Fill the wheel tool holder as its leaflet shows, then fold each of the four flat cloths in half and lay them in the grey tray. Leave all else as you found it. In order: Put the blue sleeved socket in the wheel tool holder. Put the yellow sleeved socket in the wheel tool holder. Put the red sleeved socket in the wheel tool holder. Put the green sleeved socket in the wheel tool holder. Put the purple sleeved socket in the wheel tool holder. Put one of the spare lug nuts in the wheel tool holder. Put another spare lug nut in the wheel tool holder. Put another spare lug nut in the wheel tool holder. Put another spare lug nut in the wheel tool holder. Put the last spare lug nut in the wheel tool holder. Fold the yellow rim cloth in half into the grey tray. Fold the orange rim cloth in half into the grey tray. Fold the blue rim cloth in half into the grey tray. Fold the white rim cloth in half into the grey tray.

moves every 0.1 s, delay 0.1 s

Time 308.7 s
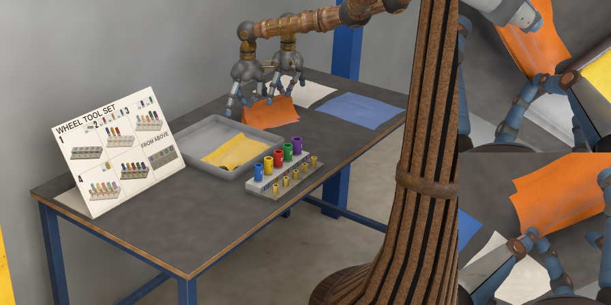C528 R557767878501600500421501562000t500495681i616500677m500514682r384500677e658677891 L518766852500600500579500439000t500510677i616500677m500492677r384500677e607664806

L500499499
hold
R501500498
hold
R501497498 L500497498
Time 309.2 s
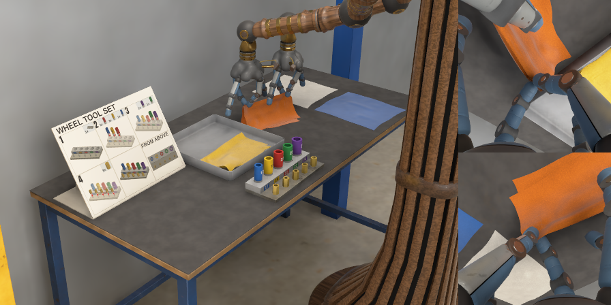C528 R557767878501600499421501562000t500495681i616500677m500514682r384500677e658677891 L518766852500600500579500439000t500510677i616500677m500492677r384500677e607664806

R500493499 L500493498
R500488499 L500489498e498493505
R501485499 L500485498
R501481499 L500481498
R500476498e498490507 L500477497
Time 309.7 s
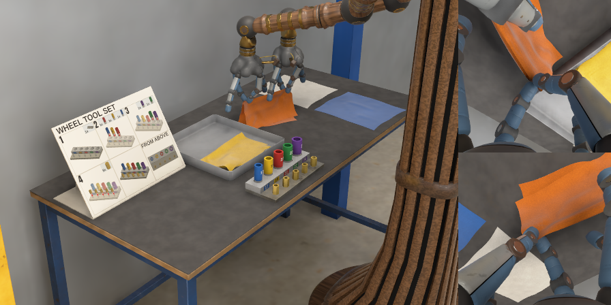C528 R557762878501600499421501562000t500495681i616500677m500514682r384500677e659676892 L517761852500600500579500439000t500510677i616500677m500492677r384500677e608661807

R500474499e498489508 L499475497
R499474499e498490507 L499475497
R498475497500499500500m500457467e496491506 L497476496500498499500
R495476496e492490505 L495476495500497500500
R490479494500498500500 L491479492500497500500
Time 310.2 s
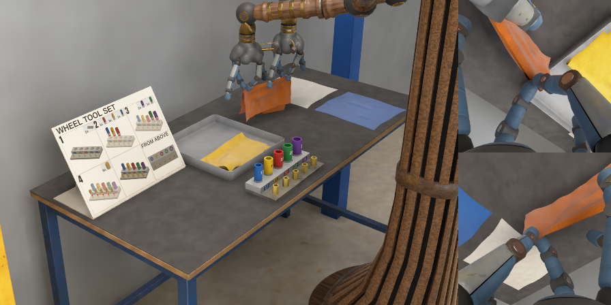C528 R557748878500600499421501561000t500496681i616500677m500514682r384500677e659671896 L517748851500600500580500441000t500510677i616500677m500492677r384500677e611656810

R485482492500498500500 L487482489499497500500
R481487490500498499500 L483487486500497500500
R479493489 L481492485500496500500
R477497488500498500500 L481496485500496500500
R478498489501498501500 L481498485500497500500e481498503
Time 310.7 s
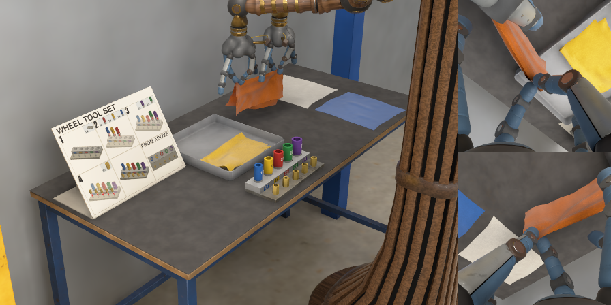C528 R547741873501600499419502559000t500496681i616500677m500514682r384500677e649667896 L508741845500600500584500446000t500510677i616500677m500492677r384500677e607653811

R478499489501498501500 L481499484500497500500e480498503
R478499488 L481499484500497500500
R478499488500498500500e475494495 L480499484500497500500
R477499488 L480499484500496500500
R477499489500498501500 L480499484500496500500
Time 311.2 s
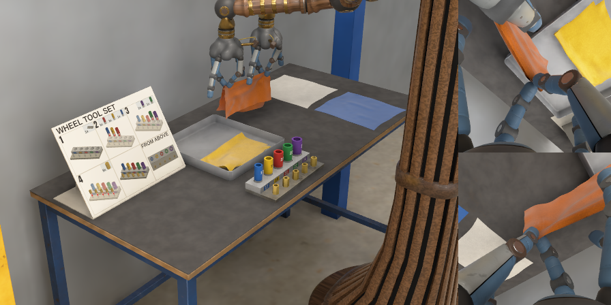C528 R534741868501600500417501555000t500496681i616500677m500514682r384500677e636665893 L497741837500600500587500451000t500510677i616500677m500492677r384500677e599653812

R478499489500498501500 L480499484500497501500
R478499489501498501500 L481499485500497501500
R478498489 L481499484500497500500e477498500
R478498489500498501500 L480499484500497500500e476497500
R478499489 L480499485500497500500
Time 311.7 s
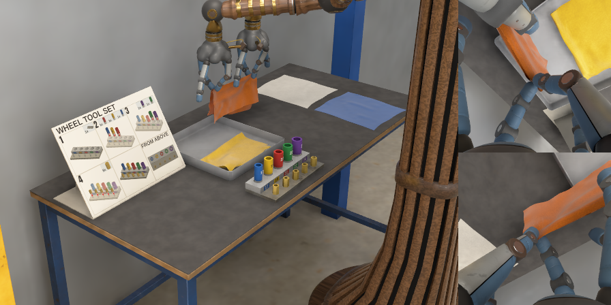C528 R522741862501600500415501553000t500496681i616500677m500514682r384500677e623663888 L487741829500600500590500456000t500510677i616500677m500492677r384500677e590653812

R478500488500498500500e474492489 L480499484500496500500
R478499488501498500500 L480499484501496501500
R477499489501498501500 L480499484501497501500
R478499489 L480500484500497500500
R479500489500498501500 L481500484500497500500
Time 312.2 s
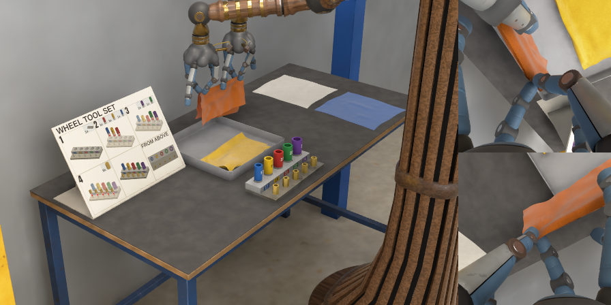C528 R510741857501600500413501550000t500496681i616500677m500514682r384500677e610660882 L476741822500600500592500462000t500510677i616500677m500492677r384500677e580653811

R479500488 L481500483500497500500e476497496
R479501488501498500500 L481501483500497500500
R479501488 L481501484500496501500
R479502487500498501500 L481503483500496501500
R481503487500498501500 L482503483500497500500
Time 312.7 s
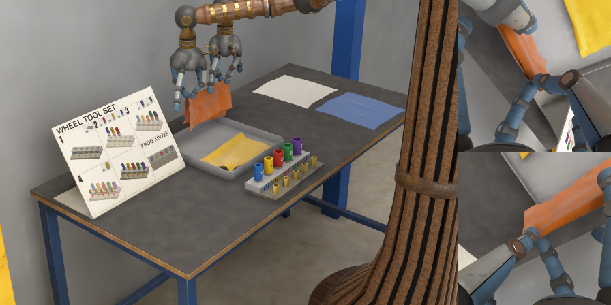C528 R497742850501600500412501547000t500496681i616500677m500514682r384500677e598657873 L466741814500600500595500468000t500510677i616500677m500492677r384500677e569653809

R483503489e479492481 L484503485500498500500
R485502490 L486502487
R490502493 L490501489500499501500
R494501495 L493501492
R497500498 L496500495
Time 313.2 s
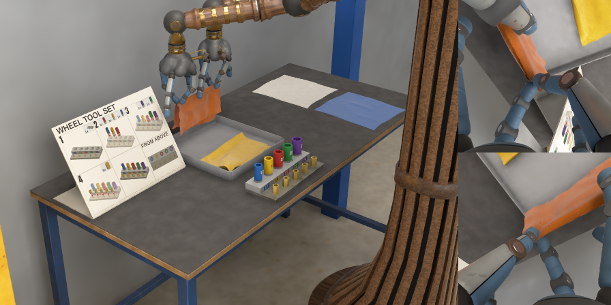C528 R487744844501600500411501545000t500496681i616500677m500514682r384500677e589655864 L457744806500600500596500471000t500510677i616500677m500492677r384500677e560654805

R500499500
hold
hold
hold
hold
